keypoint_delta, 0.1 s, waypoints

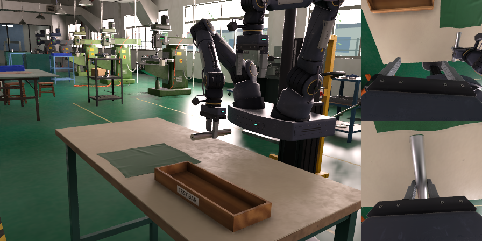R 137 345 1294, 0 100 0, -56 0 83, 28. L 231 73 1078, 0 100 0, -45 0 90, 110. Base. Camera 410, 0 22 98, 100 -2 0

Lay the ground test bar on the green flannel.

R500471500484500524516500477 L500474500500500500500500500
